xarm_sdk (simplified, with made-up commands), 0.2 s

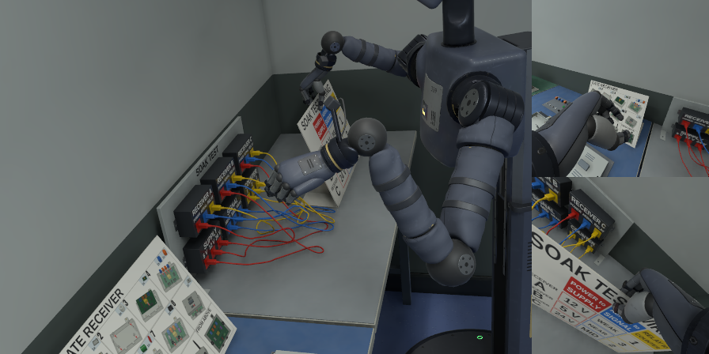R 335 -520 262, -15 6 -99, 92 -35 -16, 0, tips 15 38 124, 21 51 125, 4 51 125, -13 52 120, -27 52 109. L 534 276 386, 41 -53 -75, -89 -40 -21, 10, tips 15 -29 125, 15 -65 125, 6 -43 74, -10 -40 66, -21 -39 59. Base. Camera 581 1398 953, -2 -90 -43, -98 9 -15
right.set_servo_cartesian([334.8, -520.0, 262.0, -170.7, -0.1, 69.5])
right.set_gripper_position(0)
right.move_thumb(15.3, 38.3, 123.6)
right.move_index(21.3, 50.9, 125.1)
right.move_middle(4.2, 50.7, 125.0)
right.move_ring(-12.5, 51.6, 120.4)
right.move_little(-27.0, 51.7, 109.0)
left.set_servo_cartesian([534.4, 275.6, 385.5, -164.6, -39.2, -75.9])
left.set_gripper_position(90)
left.move_thumb(15.0, -29.0, 124.7)
left.move_index(15.2, -65.2, 125.0)
left.move_middle(6.4, -43.1, 74.0)
left.move_ring(-9.6, -39.9, 65.9)
left.move_little(-20.9, -39.5, 59.3)
base.move(0.0, 0.0, 0.0)

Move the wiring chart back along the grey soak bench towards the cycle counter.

right.set_servo_cartesian([342.0, -523.4, 257.4, -170.8, -0.1, 69.4])
right.set_gripper_position(2)
right.move_thumb(17.1, 59.1, 115.2)
right.move_index(19.9, 38.9, 119.8)
right.move_middle(4.6, 44.3, 121.8)
right.move_ring(-12.4, 50.9, 120.1)
right.move_little(-26.8, 50.7, 108.7)
left.set_servo_cartesian([534.0, 275.6, 385.8, -164.6, -39.2, -75.9])
left.move_index(15.0, -64.8, 124.9)
left.move_middle(6.4, -43.7, 73.7)
left.move_ring(-9.7, -39.8, 65.8)
left.move_little(-20.6, -39.5, 59.4)
base.move(-0.1, 0.0, 0.0)
